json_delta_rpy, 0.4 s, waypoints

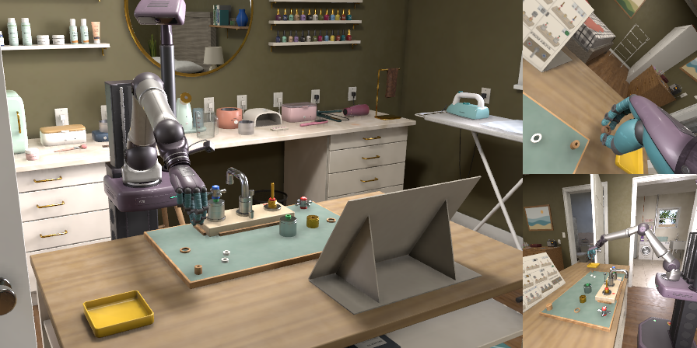R 763 -64 171, 13 -4 -99, 99 7 13, 11, tips 15 31 125, 25 57 126, 6 58 125, -10 43 56, -22 41 51. Base. Camera 2002 -533 674, -85 45 -28, 47 89 1

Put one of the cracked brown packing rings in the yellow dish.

{"arm": {"position": {"x": 64.2, "y": -158.1, "z": -14.3}, "rotation": {"roll": 2.0, "pitch": -3.6, "yaw": -18.3}, "grip": 0.00, "thumb": {"thumb_x": 1.8, "thumb_y": 10.6, "thumb_z": -2.8}, "index": {"index_x": -1.8, "index_y": -6.0, "index_z": -1.8}, "middle": {"middle_x": -0.1, "middle_y": -2.9, "middle_z": -1.1}, "ring": {"ring_x": -0.7, "ring_y": -0.2, "ring_z": 0.0}, "little": {"little_x": 0.4, "little_y": 0.1, "little_z": 0.4}}}
